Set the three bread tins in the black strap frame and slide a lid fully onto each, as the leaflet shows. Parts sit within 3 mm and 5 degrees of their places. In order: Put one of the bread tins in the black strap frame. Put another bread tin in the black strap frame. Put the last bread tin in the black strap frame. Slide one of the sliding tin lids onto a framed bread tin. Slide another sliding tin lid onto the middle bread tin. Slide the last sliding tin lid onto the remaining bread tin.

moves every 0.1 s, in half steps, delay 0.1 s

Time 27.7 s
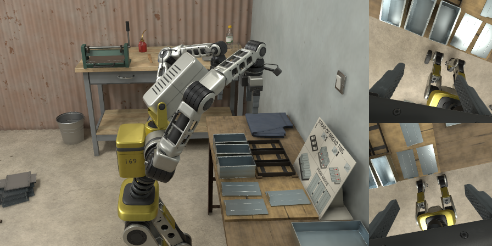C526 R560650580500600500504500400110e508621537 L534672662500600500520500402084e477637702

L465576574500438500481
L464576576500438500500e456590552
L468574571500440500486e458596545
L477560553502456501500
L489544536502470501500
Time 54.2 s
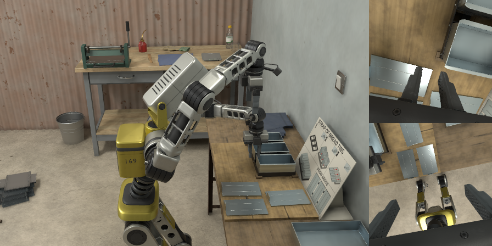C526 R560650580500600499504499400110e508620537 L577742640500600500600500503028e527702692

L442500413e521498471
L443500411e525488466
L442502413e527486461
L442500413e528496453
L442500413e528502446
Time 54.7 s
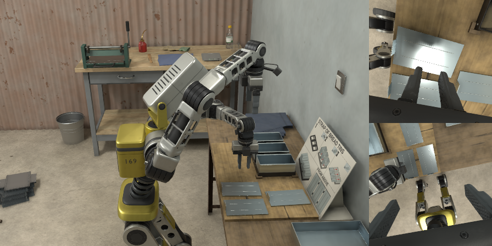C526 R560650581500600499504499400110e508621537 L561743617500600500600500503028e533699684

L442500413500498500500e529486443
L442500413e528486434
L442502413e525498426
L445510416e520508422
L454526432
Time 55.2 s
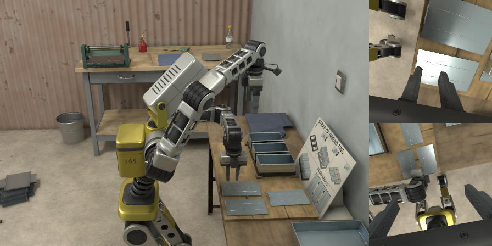C526 R560650580500600499504499400110e508620537 L545743594500600501600500504028e541697667

L467542450
L480556472
L491562488
L499554497
L500542500
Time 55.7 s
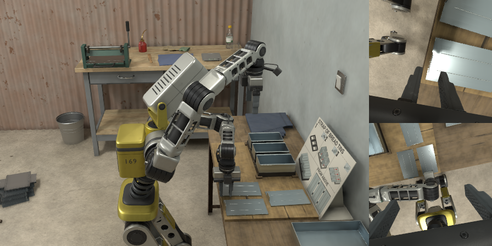C526 R560650581500600499504499400110e508621537 L539756584500600501600500504028e542704656

L500524500
hold
hold
hold
L500510500
L500524500
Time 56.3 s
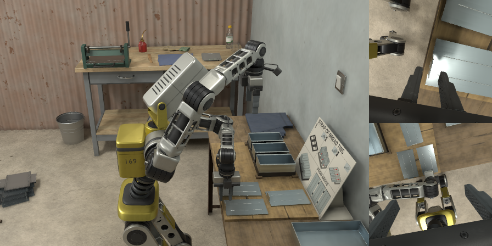C526 R560650581500600499504499400110e508621537 L539760584500600500600500504028e541707656

L499534502
L499536502
L500534500
L500528500
L500516500
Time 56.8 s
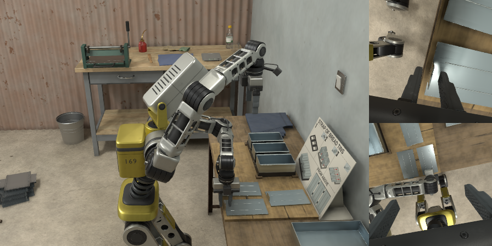C526 R560650581500600499504499400110e508621537 L539769584500600500600500504028e540710656

hold
hold
hold
L500500500500500500472
hold
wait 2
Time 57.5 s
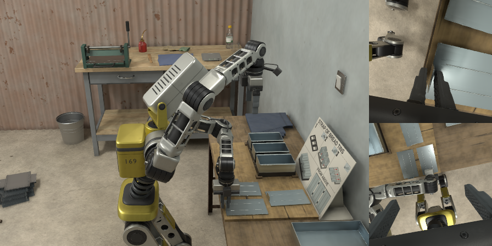C526 R560650581500600499504499400110e508621537 L539770584500600500600500504002e539711656

L500490500
L500472500
L500448506
L501422522
L500418547
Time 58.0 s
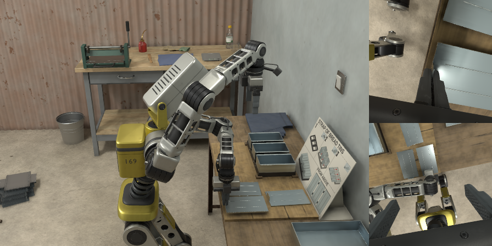C526 R560650580500600499504499400110e508621537 L539765585500600500600500503001e540709657

L502434577500498500500
L501460598
L502480607500498500500
L500494611
L502500613
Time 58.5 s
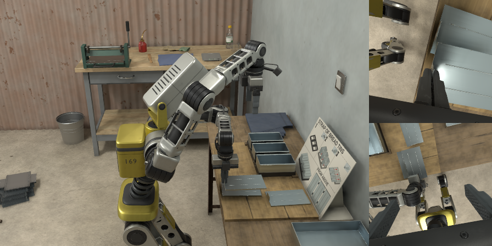C526 R560650581500600500504500400110e508621537 L539750605500600500600500505001e536701678

L502502613
L500500613500498500500
L500500611
L502500607502498501500
L502500590
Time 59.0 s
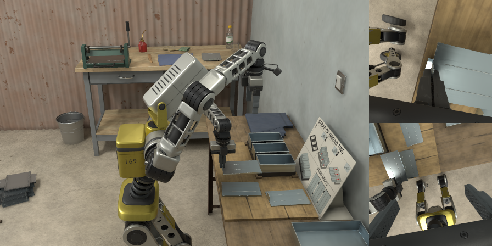C526 R560650581500600500504500400110e508621537 L539750636500600499600500506001e516698705

L500500566
L501500539
L501500515
hold
hold
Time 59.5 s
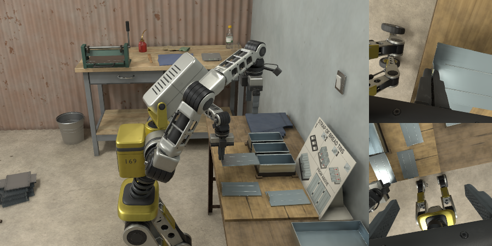C526 R560650581500600499504499400110e508621537 L540750651500600500600500506001e503695713

L500498500
L500500500
L504506499501498498500
L508512501
L511514500
L511512500501500498500
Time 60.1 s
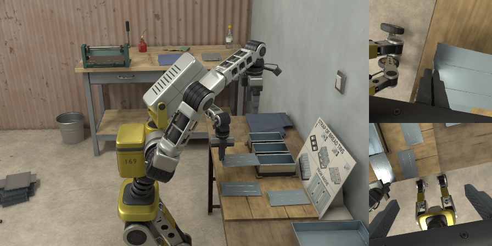C526 R560650581500600499504499400110e508621537 L540751651500600500600500507001e504696713

L512506502
L514502507
L514500509500502500500
L514498507
L509500505500502500500
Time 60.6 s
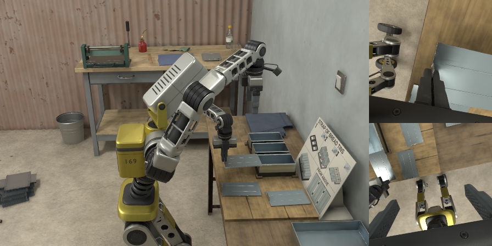C526 R560650581500600499504499400110e508621537 L544753652501600500600499507001e504697713

L504500501
hold
hold
L516498504502502501500
L536498507502504501500
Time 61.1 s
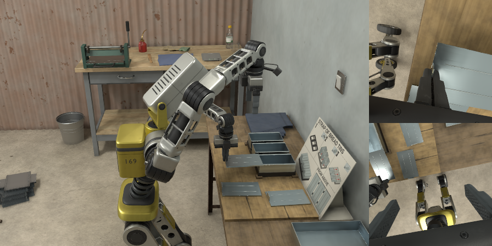C526 R560650581500600499504499400110e508621537 L545753653501600501600499505001e505697712

L559498507500504500500
L575498506500504500500
L585498505e544496471
L588500504e546494468
L590500503
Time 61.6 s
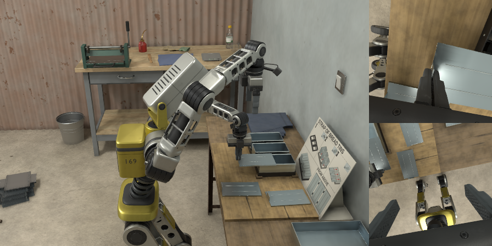C526 R560650581501600499504499400110e508621537 L563753654500600501600500502001e513697707

L587500502
L576500502
L561500501
L542500500
L525500501
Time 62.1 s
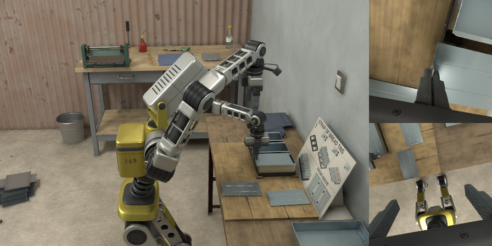C526 R560650580500600499504499400110e508620537 L583753655500600501600500502001e524697697

L513500500
hold
hold
hold
L500500500500502500527
hold
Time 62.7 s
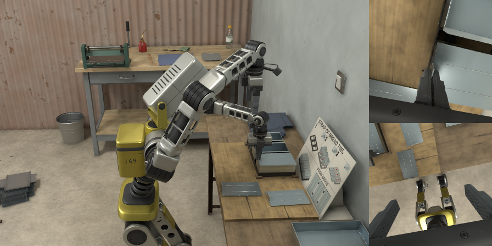C526 R560650581500600499504499400110e508620537 L585753655500600501600500502001e526697695

hold
hold
L500492500
L499476502
L502460488
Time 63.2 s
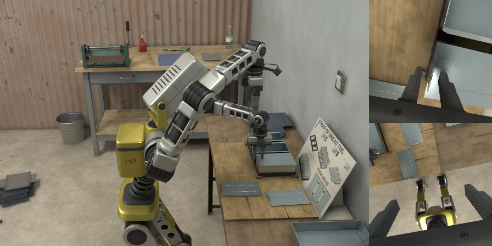C526 R560650581500600499504499400110e508620537 L585751655500600501600500501028e526696695

L505450463500498500500
L507460434
L510480412500498500500
L513496398500496500500
L513500394500496500500
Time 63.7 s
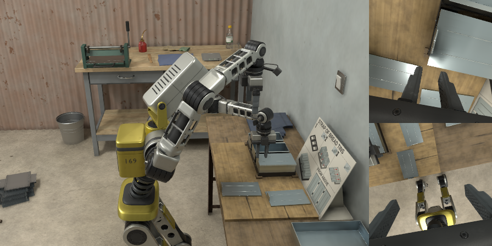C526 R560650581500600499504499400110e508620537 L587743639500600501600500503028e532693688

L513500394498496499500
L512500396
L512500396500498500500
L512500396500498500500
L511512410498498499500
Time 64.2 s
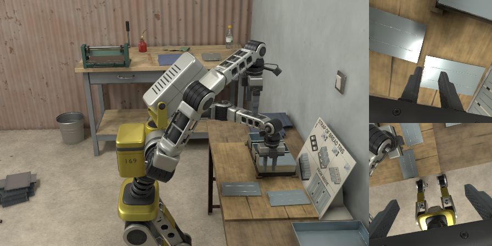C526 R560650581500600499504499400110e508620537 L590743611500600501600500506028e541693666

L508534437498498499500
L504554465
L502564488
L501560498
L500548500
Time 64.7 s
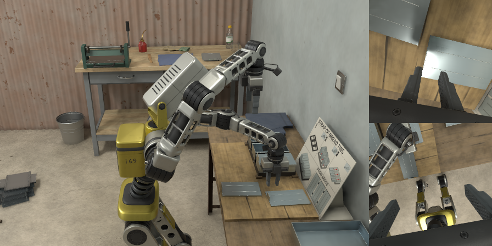C526 R560650580500600499504499400110e508620537 L592754599499600500600501507028e543697652

L500532500
L500516500
hold
hold
L491508501
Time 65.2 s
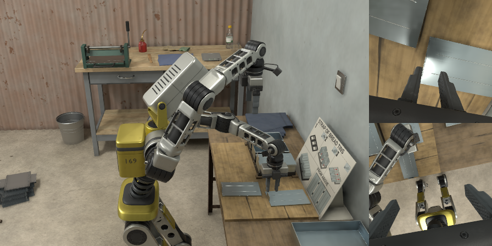C526 R560650581500600499504499400110e508620537 L592760599500600500600500507028e543701652

L483520500
L485532501
L492538499
L496538499
L498530499
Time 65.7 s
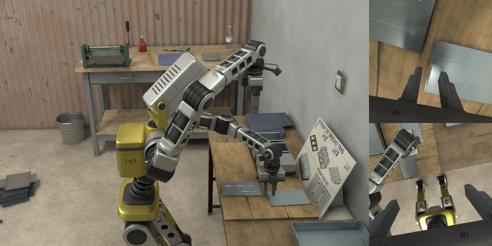C526 R560650581500600499504499400110e508620537 L589767599500600500600500507028e542704653

L500518500
hold
hold
L500498500
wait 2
L500500500500500500472
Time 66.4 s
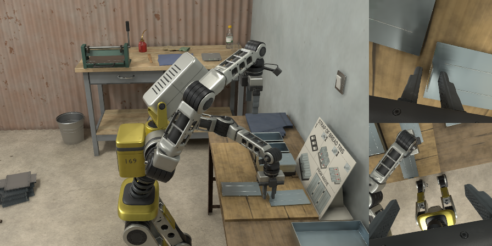C526 R560650581500600499504499400110e508620537 L589770599500600500600500507028e541706653

hold
hold
hold
L500490500
L500474500
L499446502
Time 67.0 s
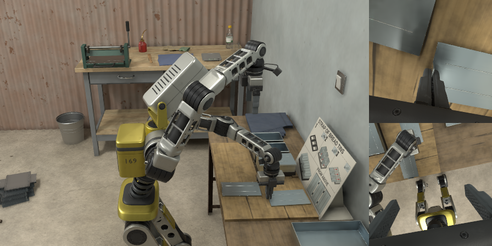C526 R560650581500600499504499400110e508620537 L589770599500600500600500507001e542705653

L498418506
L490402516
L480400533
L465416555
L454440575
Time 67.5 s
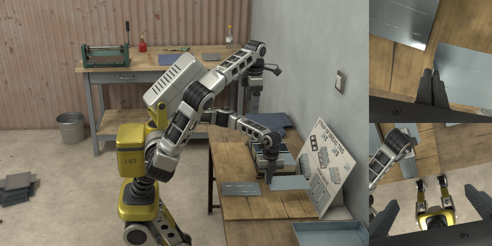C526 R560650580500600500504500400110e508620537 L587749603500600500600500507001e542696660

L445466587
L443486594
L439498597
L439502597
L440500595502498501500
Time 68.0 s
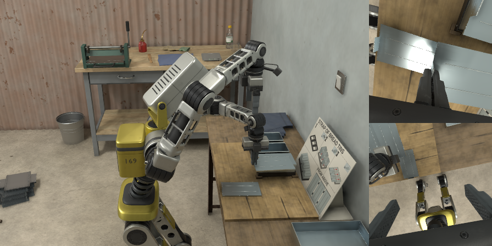C526 R560650580500600500504500400110e508620537 L573740625500600500600500507001e533693686

L440502595
L439502597
L439502597
L439502597
L439502597
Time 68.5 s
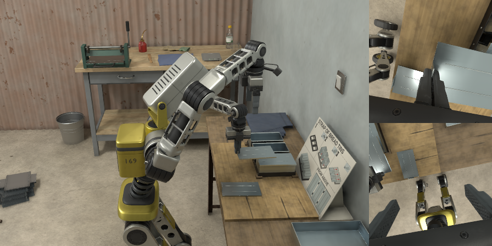C526 R560650581500600500504500400110e508620537 L557740651501600500600499508001e513693708

L440502595
L441504592
L451514578
L465530555
L480542533
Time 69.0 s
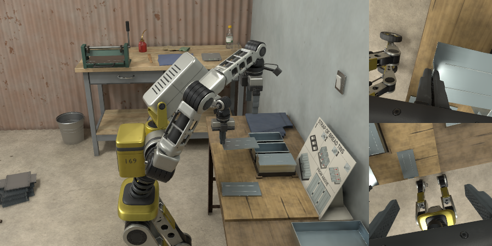C526 R560650581500600500504499400110e508620537 L542741675500600500600500508001e485690720

L491542514500500500500
L498532506
hold
hold
hold
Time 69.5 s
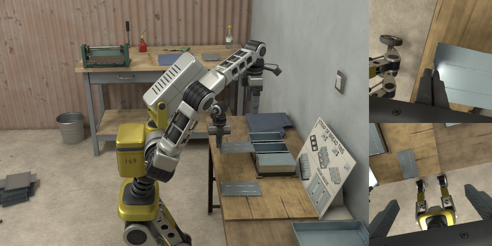C526 R560650581500600499504499400110e508620537 L539750680500600500600500508001e480690721

hold
L504506499
L508512501
L510514502
L510512502
L512506502
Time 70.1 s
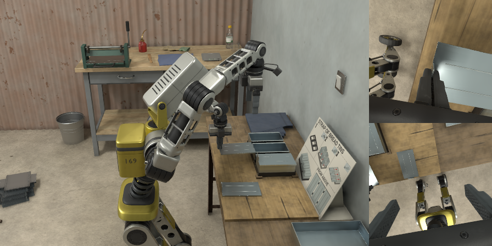C526 R560650581500600499504499400110e508620537 L541752680500600500600500508001e481691721

L513502505
L516500508500502500500
L514500507
L509500505500502500500
hold
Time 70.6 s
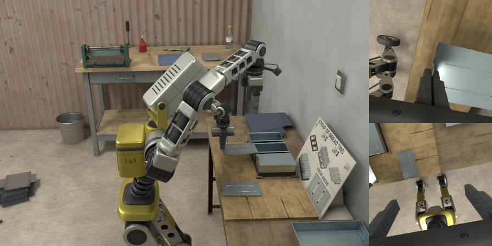C526 R560650581500600499504499400110e508620537 L544753681500600500600500507001e484691720

hold
hold
L516498504500502500500
L536498507500504500500
L559498507500504500500
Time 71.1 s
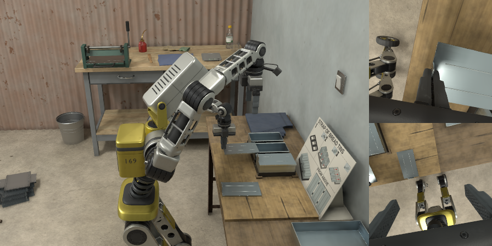C526 R560650581501600499504499400110e508620537 L547753682500600500600500505001e484692720

L576498508500504500500e562508482
L585498505e570504476
L588498504e572506471
L589500502
L587500502
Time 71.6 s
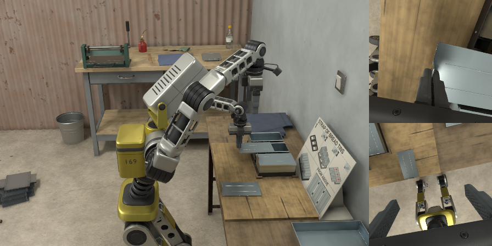C526 R560650581501600499504499400110e508621537 L568752683500600500600500503001e501694715

L576500502
L561500501
L542500500
L525500501
L512500502
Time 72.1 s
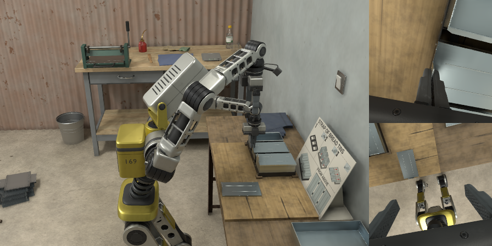C526 R560650580500600499504499400110e508621537 L584753684500600500600500503001e515695706

hold
hold
hold
L500500500500500500527
hold
hold
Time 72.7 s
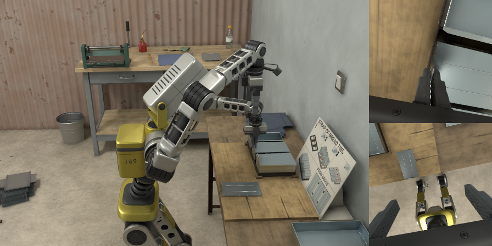C526 R560650581500600499504499400110e508621537 L585753684500600500600500503019e516695705

hold
L500492500
L500476500
L498454495
L490432486
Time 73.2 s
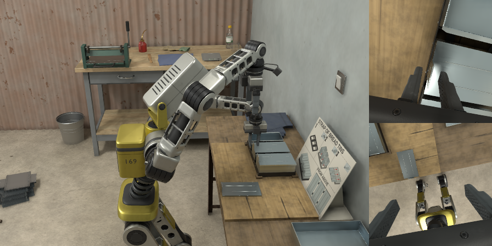C526 R560650581500600499504499400110e508621537 L585749684500600500600500503028e516695705

L476436466
L456464439500502500500
L443490422
L439500414
L438502412499502502500
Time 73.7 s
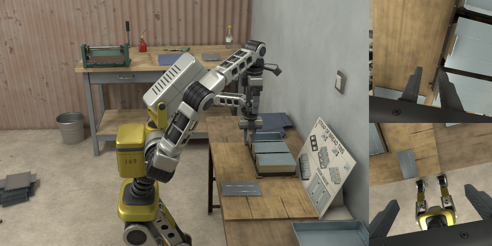C526 R560650581500600499504499400110e508621537 L575739670501600500600499502028e514691707

L438502414
L438500414
L438500414500502500500
L438500412
L439502414
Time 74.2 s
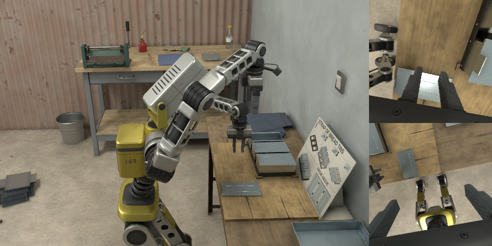C526 R560650581500600499504499400110e508621537 L558739647501600501600499500028e516693705

L439502414499502502500e538496465
L438500414e543498458
L443504418e543506452
L446514425e540510453
L460530445e528516463
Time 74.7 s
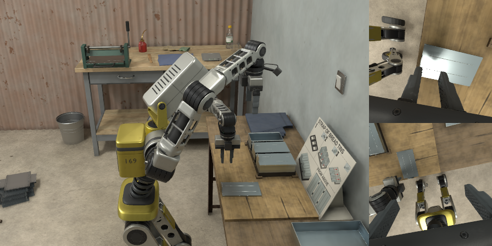C526 R560649580500600499504499400110e508620537 L542739624500600501600500499028e526693695

L480550472
L495562492
L500570500
L500562500498502499500
L500550500
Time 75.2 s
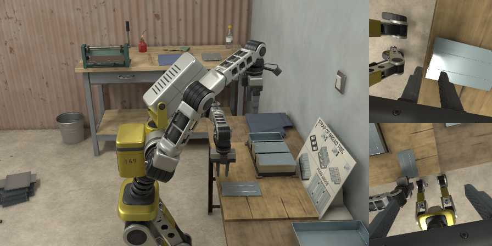C526 R560650581500600499504499400110e508620537 L538754619500600500600500499028e529700690

L500532500500500500500
hold
hold
hold
hold
L502512501
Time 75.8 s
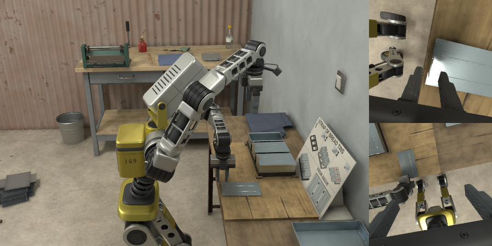C526 R560650581500600499504499400110e508620537 L538760619500600500600500499028e528704690

L500524500
L499534502
L500536500
L500536500
L500528500
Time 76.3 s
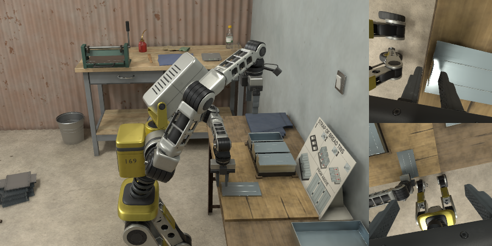C526 R560650581500600499504499400110e508620537 L538767619500600500600500499028e527707690

L499516502
L500506500
hold
hold
L500498500500500500472
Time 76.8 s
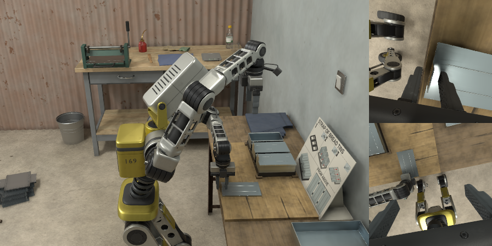C526 R560650580500600499504499400110e508620537 L538770619500600500600500499028e527709690

hold
hold
L500500500
L500498500
L500484500
L500462500
